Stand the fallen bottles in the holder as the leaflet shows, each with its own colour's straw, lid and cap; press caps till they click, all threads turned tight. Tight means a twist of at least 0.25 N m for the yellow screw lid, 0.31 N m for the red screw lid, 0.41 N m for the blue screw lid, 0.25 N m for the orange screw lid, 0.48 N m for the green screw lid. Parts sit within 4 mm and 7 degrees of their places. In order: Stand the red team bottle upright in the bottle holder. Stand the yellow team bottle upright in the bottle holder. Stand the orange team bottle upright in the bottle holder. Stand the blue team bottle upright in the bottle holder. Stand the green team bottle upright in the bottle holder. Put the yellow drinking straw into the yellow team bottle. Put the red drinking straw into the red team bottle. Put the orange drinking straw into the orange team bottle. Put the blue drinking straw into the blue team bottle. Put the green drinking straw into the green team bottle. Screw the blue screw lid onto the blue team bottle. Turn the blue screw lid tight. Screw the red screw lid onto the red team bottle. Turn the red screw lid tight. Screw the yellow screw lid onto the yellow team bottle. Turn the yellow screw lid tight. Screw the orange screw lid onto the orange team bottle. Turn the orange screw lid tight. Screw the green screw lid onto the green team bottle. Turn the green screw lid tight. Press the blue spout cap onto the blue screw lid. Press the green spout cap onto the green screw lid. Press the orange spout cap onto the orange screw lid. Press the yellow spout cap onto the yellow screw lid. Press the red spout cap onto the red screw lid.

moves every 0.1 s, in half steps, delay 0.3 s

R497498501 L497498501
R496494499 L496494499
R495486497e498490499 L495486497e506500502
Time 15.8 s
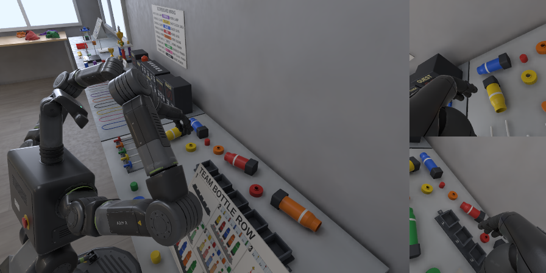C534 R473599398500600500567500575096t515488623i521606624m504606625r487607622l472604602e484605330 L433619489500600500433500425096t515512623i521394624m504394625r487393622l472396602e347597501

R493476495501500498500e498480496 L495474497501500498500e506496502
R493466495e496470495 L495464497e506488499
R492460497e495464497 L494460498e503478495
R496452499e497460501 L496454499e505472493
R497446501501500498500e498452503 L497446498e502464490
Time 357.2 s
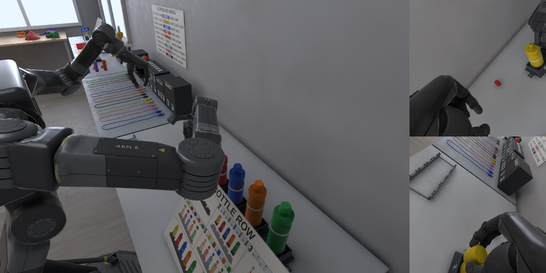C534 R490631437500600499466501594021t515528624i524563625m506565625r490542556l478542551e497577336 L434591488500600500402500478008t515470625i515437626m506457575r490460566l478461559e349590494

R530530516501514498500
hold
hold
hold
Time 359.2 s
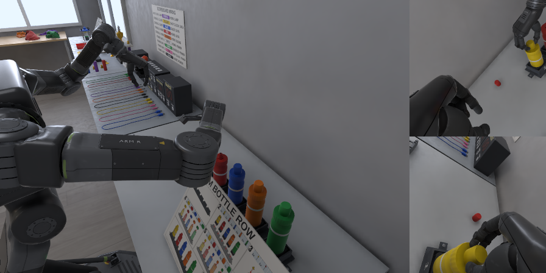C534 R502639447503600502485498599021t515528624i524563625m506565625r490542556l478542551e495580347 L433591488500600500402500478008t515470625i515437626m506457575r490460566l478461559e349590494

R500518497
R500522497
R501524496
R501524496
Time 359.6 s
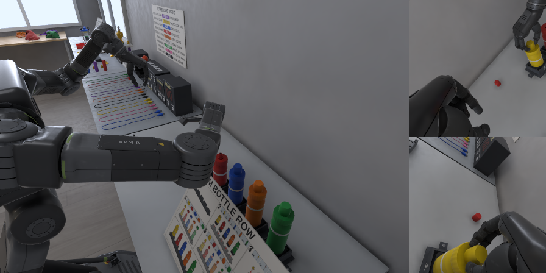C534 R502640447503600503485498599021t515528624i524562625m506564625r490543556l478542551e494581347 L433590488500600500402500478008t515470625i515437626m506457575r490460566l478461559e349590494

Rt503527491m500488496
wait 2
R501508496t501514496i499495498m500494498
R501496496497498500500t499500500i500499500m499500500
R501496496t500499500i500501500m500501500
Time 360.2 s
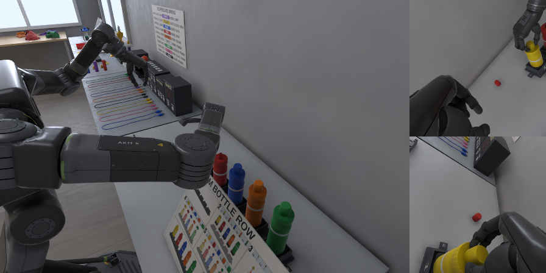C534 R502641448504600503485497599021t516527624i523562624m506564624r490543556l478542551e494582347 L433590488500600500402500478008t515470625i515437626m506457575r490460566l478461559e349590494

Rt500499500i500501500m500501500
Rt500499500i500502500m500502500
R498496496t500498500i500503500m500502500
Rt500497500i500503500m500503500
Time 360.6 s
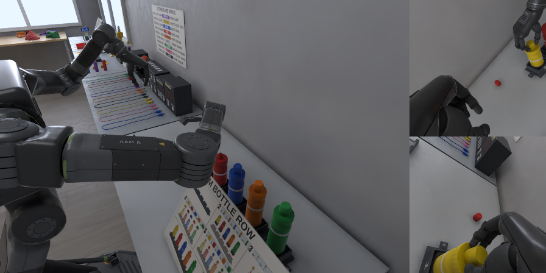C534 R503640448503600502484498599025t515525624i524563625m506565624r490543556l478542551e494581347 L434591488500600500402500478008t515470625i515437626m506457575r490460566l478461559e349590494

Rm500502500
Rt500499500i500502500m500501500r500500501l500500501
Ri500502500m500501500r500498503l500499503
Ri500503500r500499503l501497504
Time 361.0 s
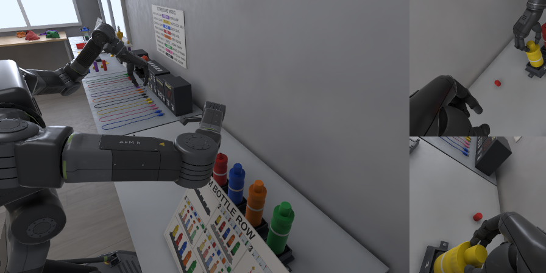C534 R502640447503600502484499599030t515523624i524566625m506568624r490543556l478542551e494581347 L433590488500600500402500478008t515470625i515437626m506457575r490460566l478461559e349590494

R497496495i500502501m500501501r500498506l500499504
Ri500502501m500501501r500499504l500499502
R499498494t500501500r500500504l500500502
Rr500500502
Rr500500502l501500502
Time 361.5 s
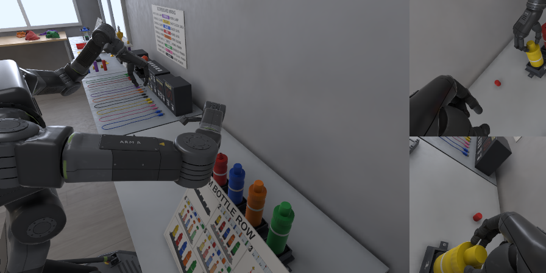C534 R502640447503600502484498599033t515522624i524570625m506570625r490541560l478539555e494581347 L433591488500600500402500478008t515470625i515437626m506457575r490460566l478461559e349590494

Rr500500502
R500484497t500496501i500504500m500505500r500500502l500500502
R500462497l500500502
R498440499e508466496
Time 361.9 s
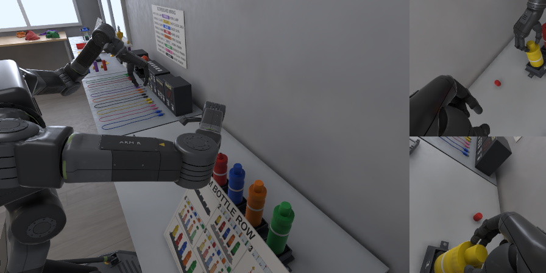C534 R502640447503600502484498599033t515523624i524571626m506570625r490541565l479539557e494581347 L433591488500600500402500478008t515470625i515437626m506457575r490460566l478461559e349590494

R498432499
R497436498i500501500
R500442497
R500458497
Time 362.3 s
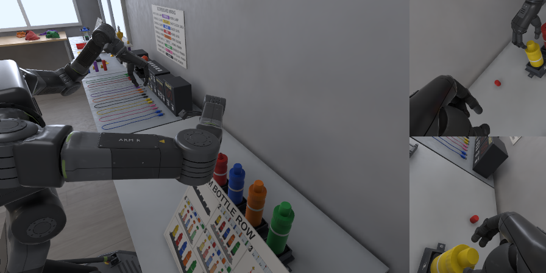C534 R502633447504600502484498599041t515519625i524574626m506575625r490541566l479539559e495578346 L434591488500600500402500478008t515470625i515437626m506457575r490460566l478461559e349590494

R501476498
hold
hold
hold
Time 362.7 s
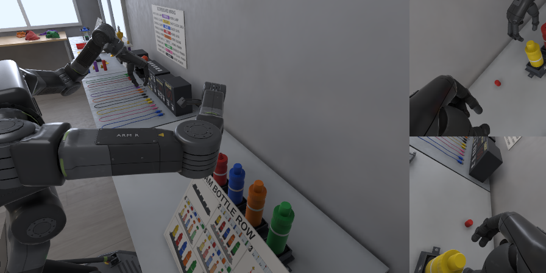C534 R502623447503600502484498599042t515519625i524575626m506575625r490541566l479539559e496572345 L433591488500600500402500478008t515470625i515437626m506457575r490460566l478461559e349590494

B503498497
B513491489
B526482478
B537473469
B544468463
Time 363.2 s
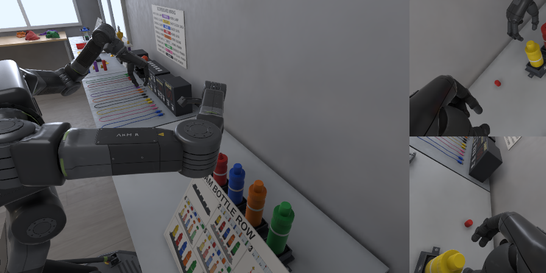C534 R503622447503600502484498599042t515519625i524575626m506575625r490541566l479539559e497572345 L434591488500600500402500478008t515470625i515437626m506457575r490460566l478461559e350590494

B546467462
B541470466
B532477473
B519487484
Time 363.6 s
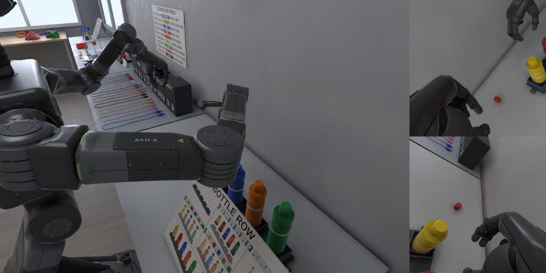C534 R525623437504600502492499600042t515519625i524575626m506575625r490541566l479539559e511572336 L460591484500600500401500486008t515470625i515437626m506457575r490460566l478461559e378590497

R482490499501500498500
hold
hold
hold
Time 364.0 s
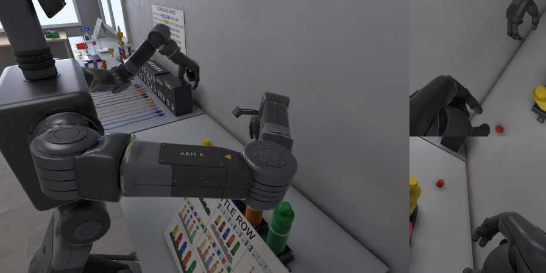C534 R549623425503600502500498600042t515519625i524575626m506575625r490541566l479539559e525572326 L487591477500600500400500494008t515470625i515437626m506457575r490460566l478461559e403590497

hold
hold
hold
hold
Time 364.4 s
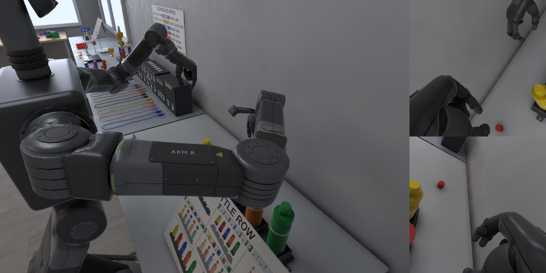C534 R546622426504600502500498600042t515519625i524575626m506575625r490541566l479539559e525572326 L484590478501600500400501494008t515470625i515437626m506457575r490460566l478461559e403590497

R495494497
hold
hold
Lt500501500i500498500
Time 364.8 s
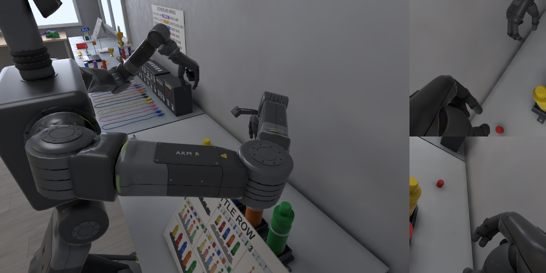C534 R547623426503600502500498600042t515519625i524575626m506575625r490541566l479539559e525572326 L486591477500600500400500494008t515470625i515437626m506457575r490460566l478461559e404590497

Lt499509502i500489502m499499510
Lt499523502i502476502m499491529
Lt500534500i505467500m498464546
Lt501532497i504471497m501442538
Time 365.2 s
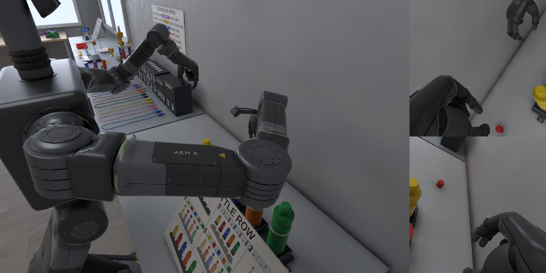C534 R547623426503600502500498600042t515519625i524575626m506575625r490541566l479539559e525572326 L486591478500600500400500494008t515470625i515437626m506457575r490460566l478461559e404590497

Lt501520496i503482496m501449518
Li504492498m501472502
Li504496499m501490499
hold
